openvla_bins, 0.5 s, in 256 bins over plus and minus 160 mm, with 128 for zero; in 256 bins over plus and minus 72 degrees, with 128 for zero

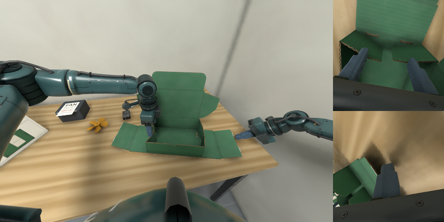R 356 127 547, -57 43 70, 68 72 11, 0. L -66 73 508, 1 76 65, 10 -65 75, 69. Base. Head 4 40. Camera 473, 0 -77 -64

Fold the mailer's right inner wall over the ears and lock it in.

115 127 129 128 128 128 1 128 128 128 128 128 128 162 128 128 128 128 128
